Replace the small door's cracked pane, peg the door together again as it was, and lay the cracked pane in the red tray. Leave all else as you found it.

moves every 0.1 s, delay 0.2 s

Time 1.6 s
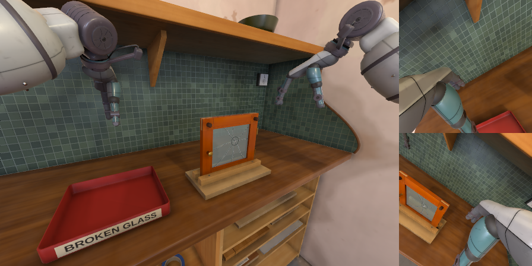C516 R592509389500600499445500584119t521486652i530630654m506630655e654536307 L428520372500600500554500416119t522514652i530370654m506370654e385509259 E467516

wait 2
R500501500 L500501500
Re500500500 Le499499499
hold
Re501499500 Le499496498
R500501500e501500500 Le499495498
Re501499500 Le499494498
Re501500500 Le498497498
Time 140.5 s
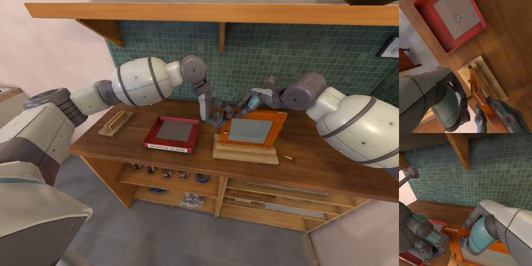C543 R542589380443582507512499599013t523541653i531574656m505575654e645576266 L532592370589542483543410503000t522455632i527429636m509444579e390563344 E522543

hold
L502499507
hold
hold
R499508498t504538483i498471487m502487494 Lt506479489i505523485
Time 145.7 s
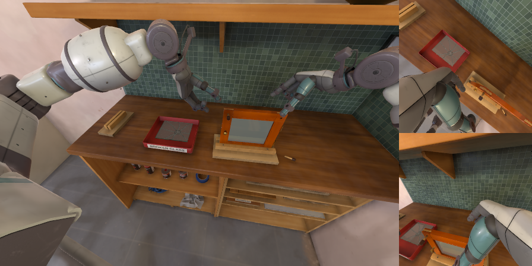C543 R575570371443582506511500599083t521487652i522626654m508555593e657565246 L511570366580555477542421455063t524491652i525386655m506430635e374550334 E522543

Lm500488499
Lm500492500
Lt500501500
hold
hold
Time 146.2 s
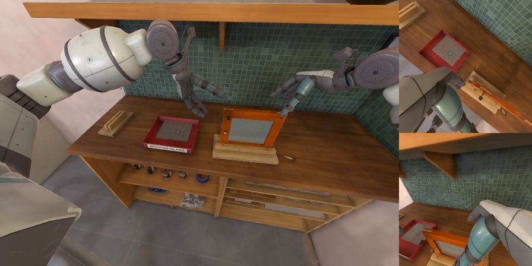C543 R575570371443582506511500599083t521487652i522626654m508555593e657565246 L511570366580555477542421455119t521513652i530371654m506371654e374550334 E522543

R504501498500501499500t500508502i499497501 L502500500501501500500t500492502i500503501m500503500
R510501496500502498500t500511502i499493501 L505499500503502500500t500488502i500506501m500506500
R518502493499503497500t500513501i500491500 L510499500505504501500t500487501i500509501m500509500
R525503490498504495500t500512500i500491499 L515498500507505501500t500489500i500509500m500510500
R534504487497505493500t500510499e509488480 L521498500509507501500t500491500i500509500m500511500
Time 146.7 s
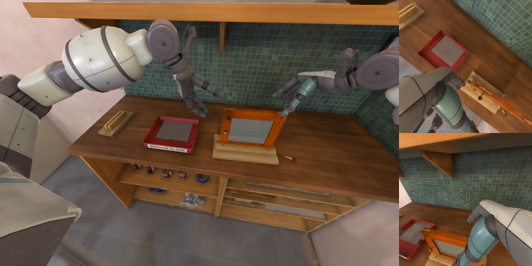C543 R577571370444583507513500599074t521493653i521621655m508555593e658564245 L512570366580556477541422453113t521507654i530374655m506373655e375550335 E522543

R540505485497506492500t500509499i500495499e510486476 L525497500511509502500t500491500i500510500m500511500
R544505483496507492500t500508499i500493500 L527497500512510502500t500490500i500510500m500511500
R545507482496508491500t501509493i500490496 L528497500513510502500t500490500i500510500m500510500
R543509484496508491500t502511485i501490490 L528498500514510501500t500491500i500510500m500510500
R539512486496508491500t502510482i502490485 L528497500514510501500t500503500i500499500m500501500
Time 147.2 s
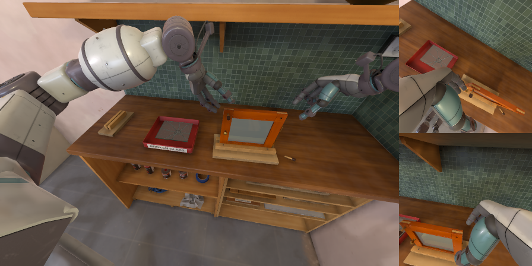C543 R595573364456589508523503597051t521510653i521608654m508555593e663559234 L523569367574562476535433434079t522490654i530391655m506390655e384551342 E522543

R532520489496508490500i503492486 L528497500513510501500t501490498i500507499m500505499
R525527492496508490500t500506494i502492491 L528497501513510502500t500502500i500501500m500502500e523496512
R516537496496507491500t500506499i501491497 L529499502514510502500t500499500i500504500m500505500
R509542500497507491500t500507500i501492499e499507502 L530500503514510501500t500493500i500506500
R504548502496508490500t501507500 L531503505513510501500t501474496i500517498m500507499
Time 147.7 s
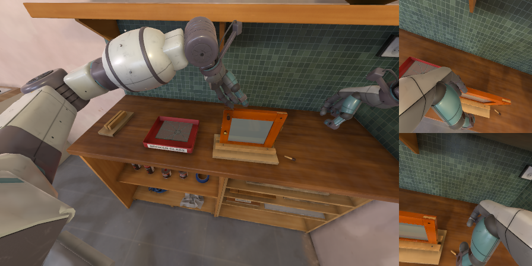C543 R616583357472596507538504592028t524525633i525591636m508555593e665558224 L538568367567571478522453414060t522481653i530400654m506400654e397550349 E522543

R502549503496508490500t501502498i501494497m500500498 L531503507513510501500t499500500i500501500m500501500
R501550503497507491500t500497500i500499500m500499500 L532503508514510501500
R501551502497507491500t500499501m500500501 L532506509514510501500e524500507
R501550501497506492500t500501500i500499500m500500501 L532507509513510501500t500505500
R501546502498505493500t501512497i502489496m500500497e493515511 L530506508512509501500
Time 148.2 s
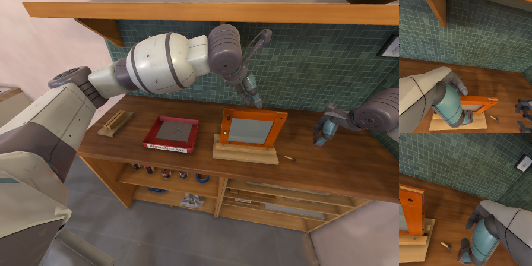C543 R619608357489599504551503586016t524531632i526581634m508554592e663564227 L554569370561578485505477403051t521476653i530406655m506404654e410551354 E522543

R500541501498504495500t500501500i500501500m501500500 L525507507510507501500
R500532501499503497500t499499501m500500501 L519504506508505500500
R500523500 L512503504505504500500
R500514500 L508502503503503500500
R500505499 L503501502502501500500
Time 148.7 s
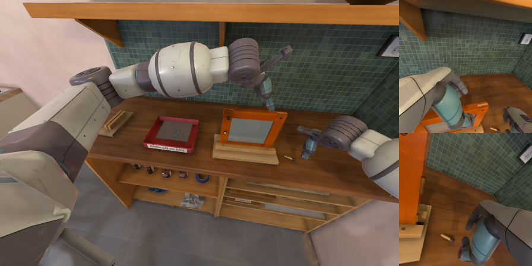C543 R620632358500600500559500581014t524534633i526582635m509554593e659574233 L569573375557582492489498401057t521481653i530403655m506403654e422552358 E522543

L501501500
R500500500
hold
Lt500498500i500502500m500502500
R500502501 L500503500t500495500i500505500m500505500
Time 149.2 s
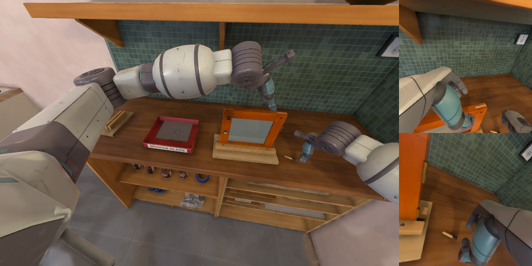C543 R620635358500600500559500581015t524533633i526583635m508554593e659575233 L571573376557582493487500401057t521481653i530403655m506403654e423553358 E522543

R499505501 L500508500i500505500
R498511502500499500500 L501515500t500495500i500505500m500505500
R498515503 L502519501500500499500t500496500i500505500m500505500e499509499
R498519503500499500500 L504521501t500496500i500505500m500505500e500509500
R497520503500499500500 L506520500t500496500i500505500m500505500
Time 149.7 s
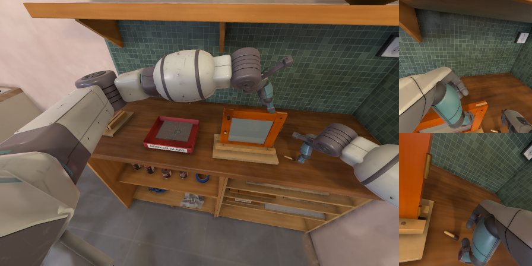C543 R620638359500600500558500581015t524533633i526583635m508554593e659576233 L571578376557582493487500401045t521475653i530410655m506409654e423555358 E522543

R497519502500499500500e497505503 L508517499t500496500i500505500m500505500
R498515502 L509514498500500500500t500496500i500506500m500505500
R500511501 L507510498t500496500i500506500m500505500
R500510499500499500500 L504509499t500496500i500506500m500505500
R500505500 Lt500496500i500506500m500505500
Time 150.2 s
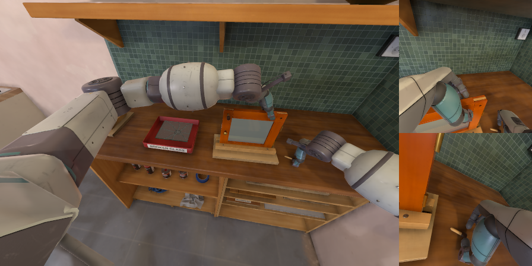C543 R619647360500600500557500582015t524533633i526583635m508554593e657579235 L575587375557582492487500401031t521469653i529418655m506417654e425559358 E522543

R500503500 Lt500495500i500506500m500505500
L500500500t500495500i500501500m500505500
Ri500500501 Lt500495500m500500499
Lt500495500i500499499m500499500
Lt500498500
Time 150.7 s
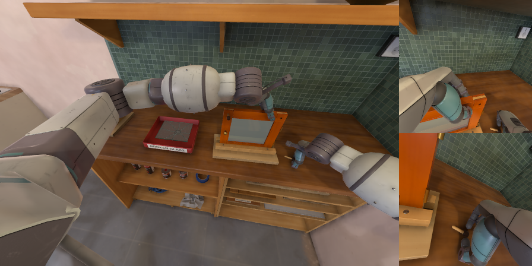C543 R619649360500600500556500583015t524533633i526583634m508554593e657580234 L576588375557582493488500401019t521463653i530423655m506424655e426560358 E522543

Lt502483495i500515496m500508498
Lt504465485i500527490m501515494
L500499500t506453475i499535484m501519491
Ri499500501
Lt506453475i498535483m500519491
L500498500i498535483
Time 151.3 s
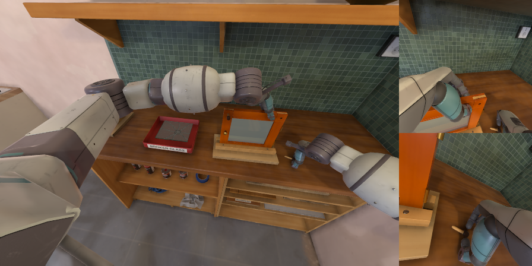C543 R619649360500600500556500583015t524533633i526582635m508554593e657580234 L576588375557582493488500401013t522458653i531425655m506424654e426561358 E522543

Lm501519491
hold
Rt500503500i500497501
Rt501505500i501495501
Ri501495500
R499502499i500495500
Rt500502500i500495500
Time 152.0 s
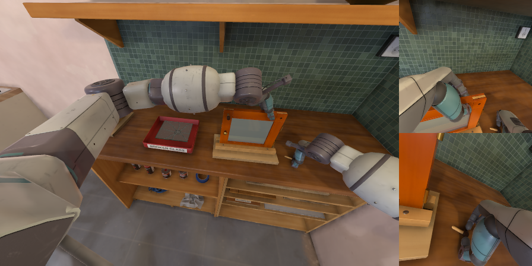C543 R619649360500600500556500583009t524537633i526579635m508554593e657580234 L576588375557582493487500401013t521458653i530425655m505424654e426561358 E522543

hold
Rt500503500i501496501
Rt500503500i501496501
Rt500499499i500501500
Rt500502498i500498498m500500499
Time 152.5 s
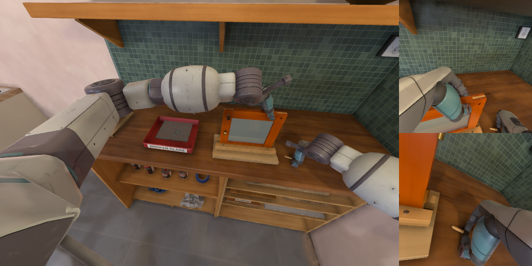C543 R619649360500600500556500583003t524540634i527573635m508554593e657580234 L576588375557582493488500401013t521458653i530425655m505424654e426561358 E522543

Rt501506497i501495497m500499496
Rt501508497i501493497
R500500500m500500496
R500498500t501508498i501493498m500500496
R500496500m500500496
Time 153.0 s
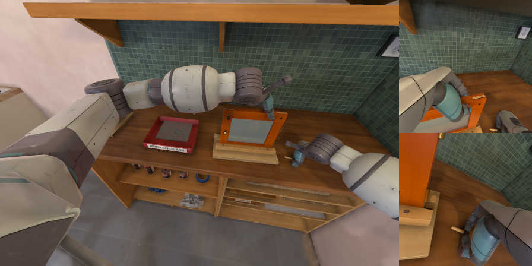C543 R619649360500600500556500583001t524541632i527571634m508553589e657580234 L576588375557582493488500401013t521458653i530425655m505424654e426561358 E522543

R500493499t501508497m500500496
R500489499m500500496
R500486500
R500486500m500500496
R500490500
